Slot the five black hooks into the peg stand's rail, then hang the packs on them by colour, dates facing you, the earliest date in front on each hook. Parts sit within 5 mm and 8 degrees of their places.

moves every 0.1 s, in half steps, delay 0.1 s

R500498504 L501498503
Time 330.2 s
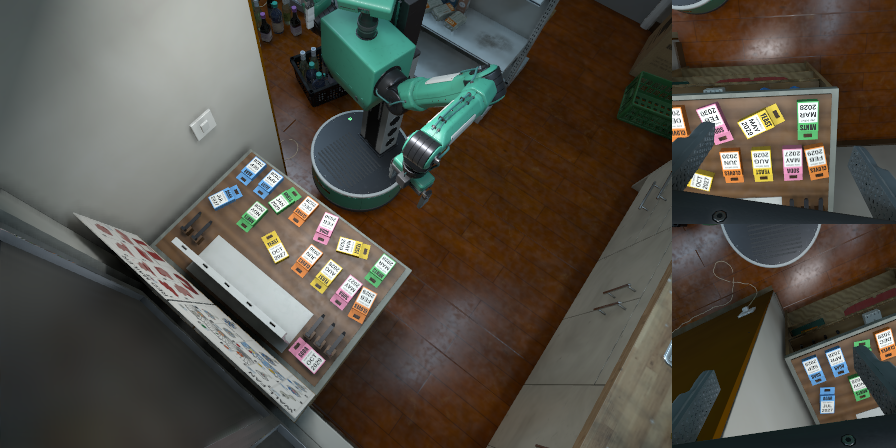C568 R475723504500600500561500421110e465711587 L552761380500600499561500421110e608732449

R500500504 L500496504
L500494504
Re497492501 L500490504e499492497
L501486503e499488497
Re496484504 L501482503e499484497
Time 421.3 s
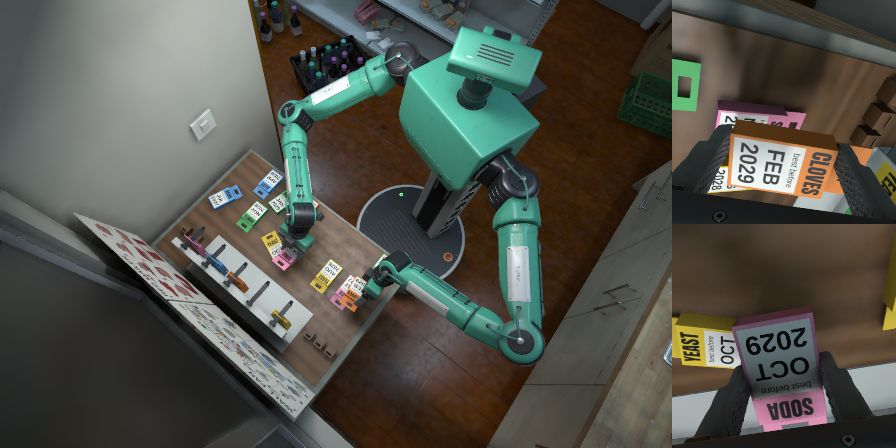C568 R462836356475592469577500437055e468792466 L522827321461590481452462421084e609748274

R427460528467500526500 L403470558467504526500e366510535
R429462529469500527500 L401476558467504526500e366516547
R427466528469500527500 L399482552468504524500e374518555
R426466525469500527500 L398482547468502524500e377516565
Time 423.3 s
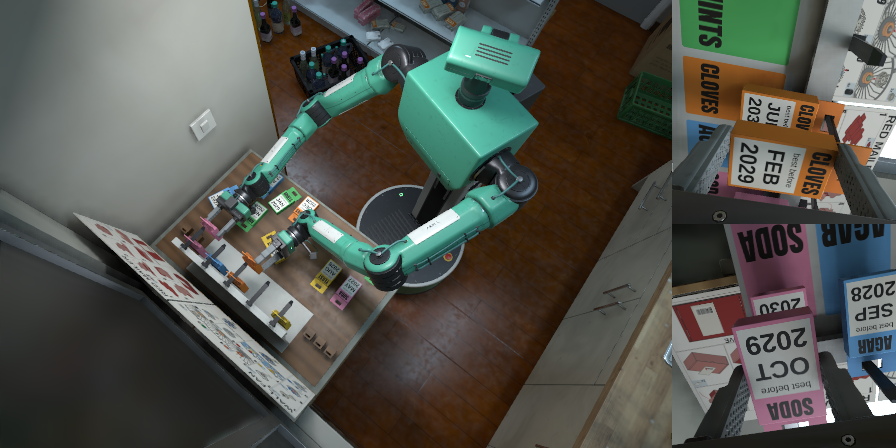C568 R399813369436499423577500436055e486816489 L440814338426500432500400499084e536760323

R504496496
R504496496
hold
hold
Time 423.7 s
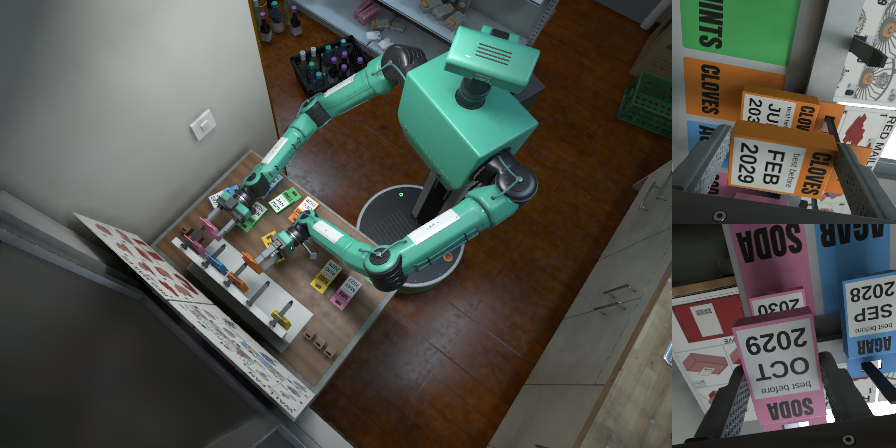C568 R399813368436499423577500436055e486817488 L440814338426500432500400499084e536760323

hold
R492498485 L493498483
R481498470 L481500466
R472500454502498501500 L471502452
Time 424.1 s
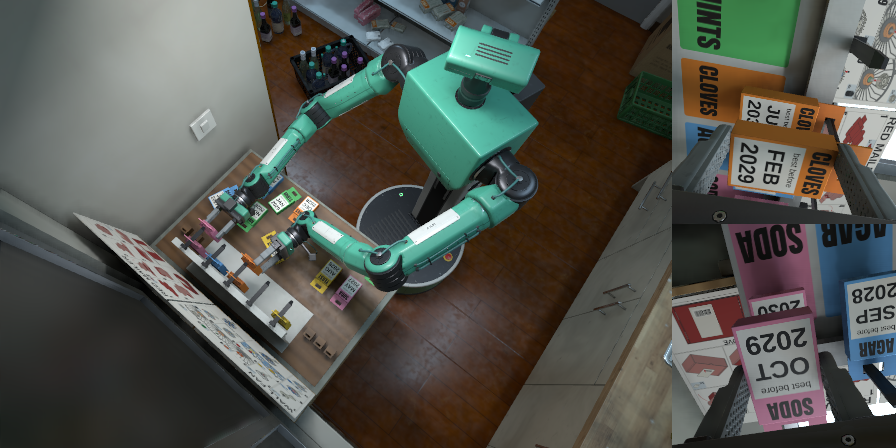C568 R398813367436499423577500436055e486816487 L439814336427500432500400499084e536760323

R468504452 L468504452e498506504
R478502469 L478504469
R492504489500502500515 L490504488500500500514
R500500500 L501502498
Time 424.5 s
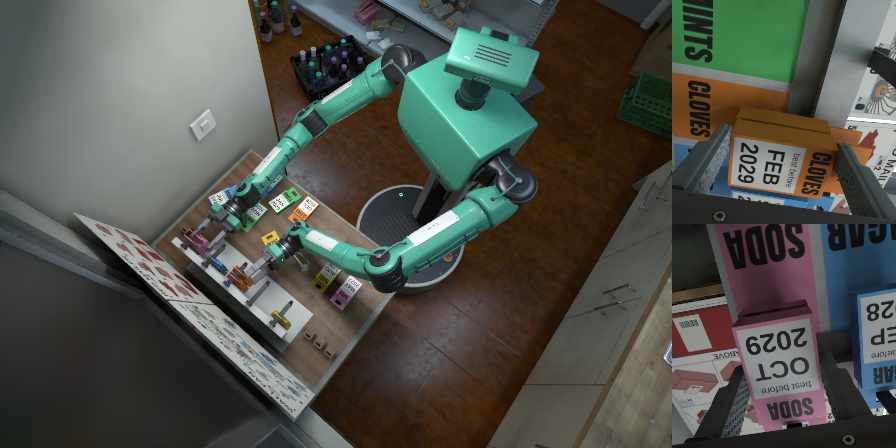C568 R392814359437500422578501437055e483814477 L433815328427500432500400499084e536761322

R504498500500500500500
R503498499
R505498503 L505500503501500498500
R519498521 L520502522512502490500
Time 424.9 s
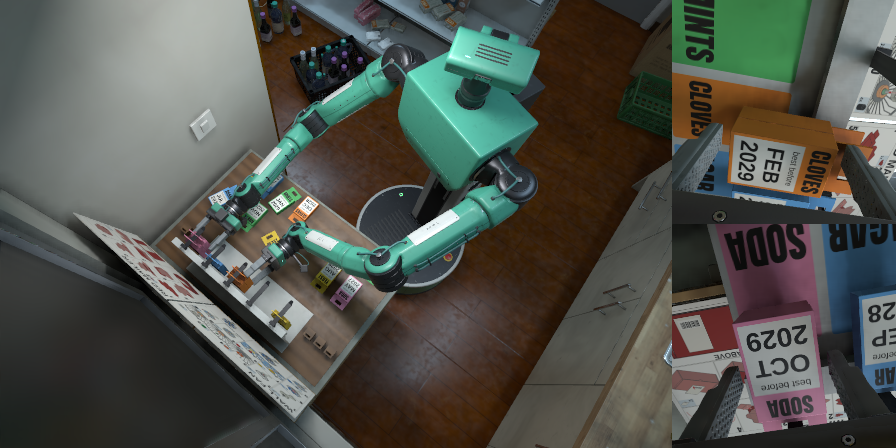C568 R392814359437500423577501437070e483814476 L433816328427500432500400499098e536762323

R536496543 L536504543525504481500
R551496559 L552504560531506478500e515474470
R556496567 L560506568532504476500e512476477
R558498567 L564508568532504476500e514480476
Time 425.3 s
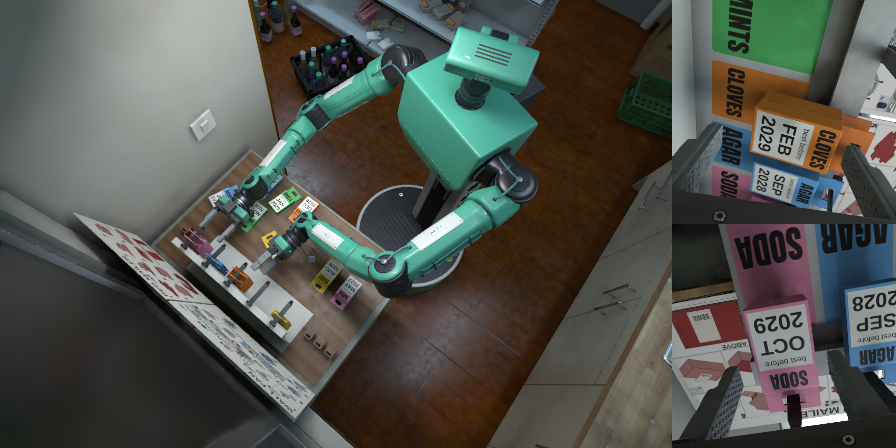C568 R399814368437500423577501437070e486817486 L440817337426521436487402483098e539758318

R556498567 L566508565533502474504
R556498567e530506574 L571508559533502474500
R557498565 L578508553533502474500
R548496556 L587506542532502476500
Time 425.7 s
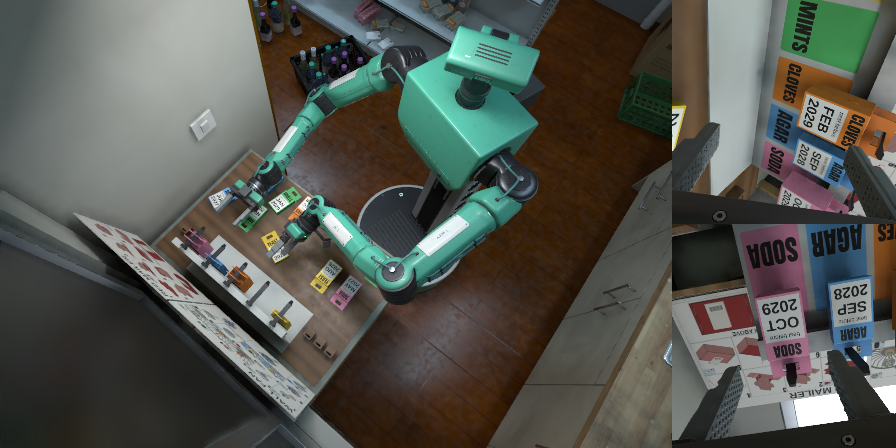C568 R411815382437500423577501437070e492819503 L454819350431548446469413461102e542755313

R539496542 L590506530531502475500e538494456
R522498522 L592506513531500473500e546490449
L595504499531500473500e555492445
R503500499 L594506483531500473500e567494440
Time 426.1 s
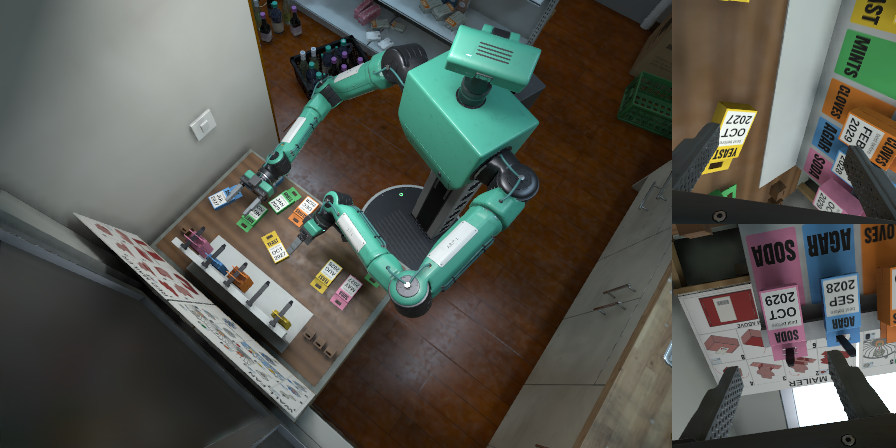C568 R417814390437500423577501437070e498819513 L473820356441570460454431444102e549753304

L590506469532498472500
L583506457531498471500
L577510449531500471500
L566516441530500472500
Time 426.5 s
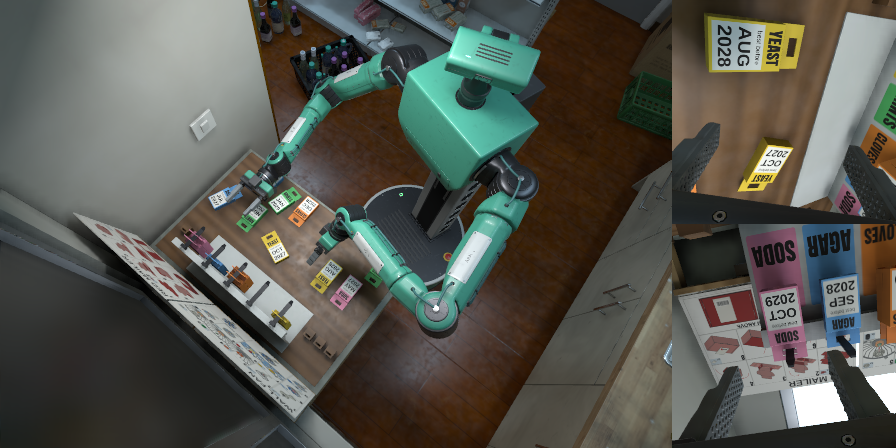C568 R417814390437500423577501437070e498820513 L490821349457588477443454432102e565752291

L553528440530498472500
L534550455530498472500e549516478
L520570479530498472500e515528497
L510570498525498472500
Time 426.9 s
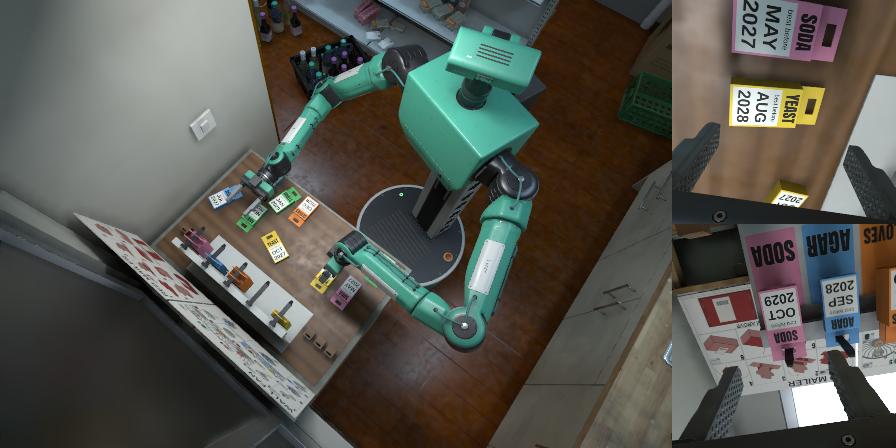C568 R417814389437500423577501437070e498820513 L499829339476597497437482424102e580753282

L506556505520498479500
L505530507513500488500
L504510504504500496500
hold
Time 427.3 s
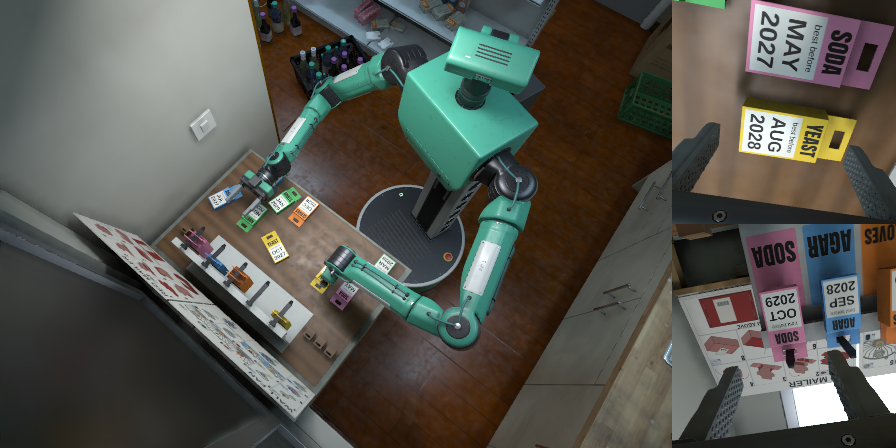C568 R417814389437500423577501437070e498820513 L500839339489599509436500423102e580759283

hold
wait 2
R502498501 L503498499
R501498503 L504498497
hold
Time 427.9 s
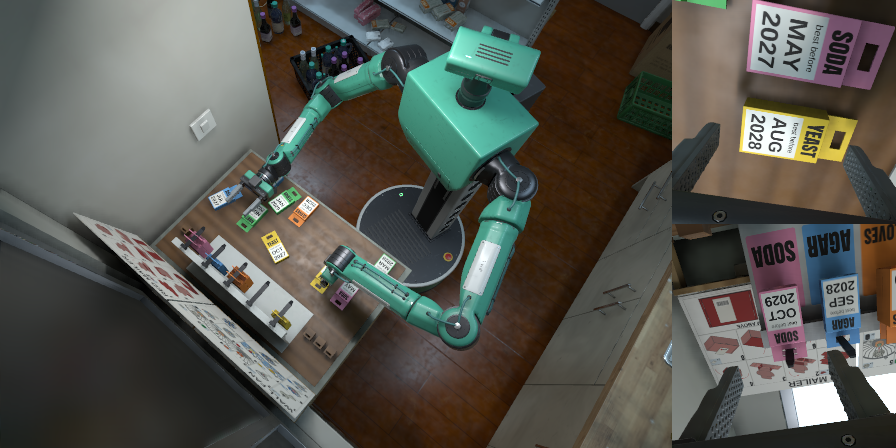C568 R417814389437500423577501437070e498820513 L500839339489599509437500423102e579759283

hold
hold
Re504506493
Re513516487
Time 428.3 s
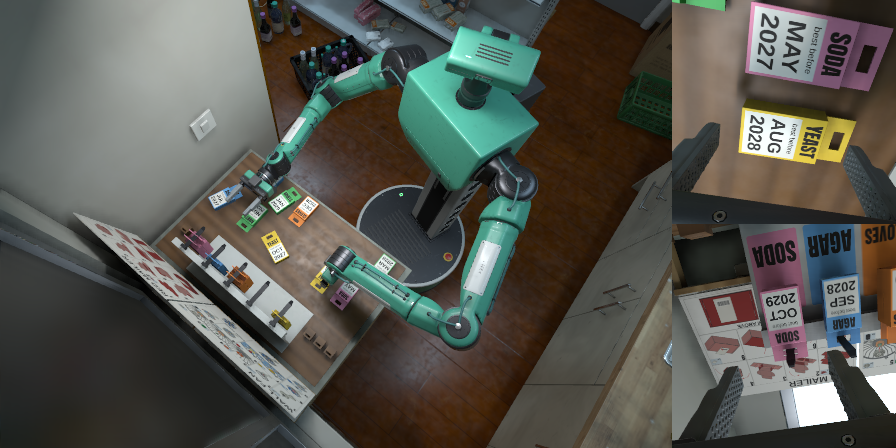C568 R417814390437500423577501437070e498820513 L500839339489599509437500423102e580759283

Re521522481
Re522522480
Re522522480
Re519520480
